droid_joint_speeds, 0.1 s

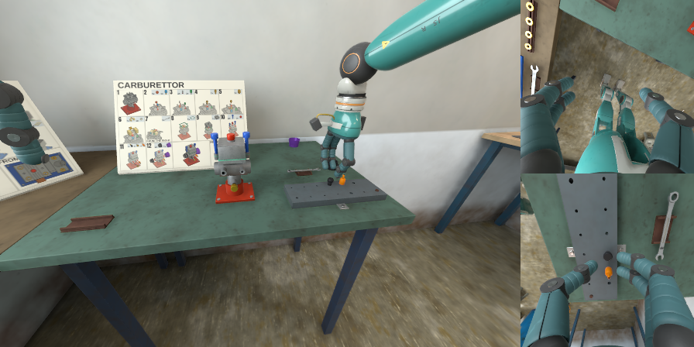R joints 93 50 -103 65 -72 64 -151, 578 -270 73, 1 1 -100, 100 -1 1, 27, tips 0 -22 146, 12 21 146, -12 21 147. L joints 85 79 -66 125 -81 87 -4, 370 239 221, 0 -1 -100, 35 -94 1, 95, tips 0 56 146, 12 -55 147, -12 -56 147. Torso joints 480. Base. Head -9 29. Camera 198 -13 282, 87 -13 -48, -15 -99 0

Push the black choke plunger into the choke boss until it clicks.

[0.00, 0.00, 0.00, 0.00, 0.00, 0.00, 0.00, 0.79, 0.000, 0.000, 0.000, 0.000, 0.000, 0.000, 0.000, 0.000, 0.000, 0.00, 0.00, 0.00, 0.00, 0.00, 0.00, 0.00, 0.25, 0.000, 0.000, 0.000, 0.000, 0.000, 0.000, 0.000, 0.000, 0.000, 0.000, 0.000, 0.000, 0.00, 0.00, 0.00]
